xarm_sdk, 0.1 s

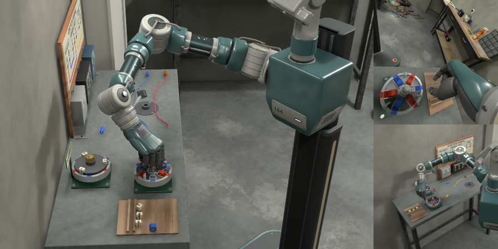R 527 -130 113, -2 1 -100, -28 96 2, 10, tips 15 29 124, 15 64 126, 6 43 70, -10 40 62, -22 39 56. Base. Camera 1256 846 1063, -55 -62 -55, -75 66 1
arm.set_servo_cartesian([526.7, -129.9, 113.2, 179.1, -0.7, -163.8])
arm.set_gripper_position(86)
arm.move_thumb(15.2, 28.8, 124.4)
arm.move_index(15.3, 64.4, 125.8)
arm.move_middle(6.3, 42.6, 70.4)
arm.move_ring(-9.8, 40.1, 62.0)
arm.move_little(-21.8, 39.1, 56.0)
base.move(0.0, 0.0, 0.0)

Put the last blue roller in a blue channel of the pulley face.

arm.set_servo_cartesian([557.3, -90.2, 99.4, 179.5, -0.5, -182.3])
arm.set_gripper_position(84)
arm.move_thumb(15.1, 28.4, 124.5)
arm.move_index(14.7, 64.3, 125.7)
arm.move_middle(5.8, 43.1, 72.4)
arm.move_ring(-9.8, 40.1, 63.5)
arm.move_little(-21.8, 40.0, 58.4)
